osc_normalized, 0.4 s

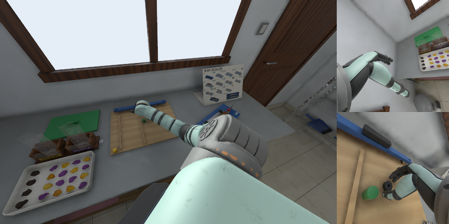R 491 -430 831, -1 0 -100, 34 -94 0, 37, tips 12 14 105, 20 64 105, 5 64 105. L 387 328 1344, 0 0 -100, -100 0 0, 81, tips 13 10 103, 18 -89 104, 3 -90 105. Base. Head -52 44. Camera 71 -64 1450, 40 -57 -72, -79 -62 4

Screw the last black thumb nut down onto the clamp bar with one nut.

[-0.001, 0.000, -0.023, 0.000, 0.000, 0.000, 0.23, 0.000, 0.024, 0.000, -0.003, -0.030, 0.002, 0.000, -0.028, 0.002, 0.000, 0.000, 0.000, 0.000, 0.000, 0.000, -1.00, 0.000, 0.000, 0.000, 0.000, 0.000, 0.000, 0.000, 0.000, 0.000, 0.000, 0.000, 0.000, 0.000, 0.000]
